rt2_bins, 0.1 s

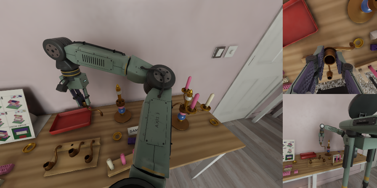R 659 183 247, 1 3 -100, -31 -95 -3, 23. Base. Camera 241 -19 562, 79 -18 -59, -22 -98 0

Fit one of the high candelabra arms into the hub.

0 133 124 130 128 128 114 224 128 128 128
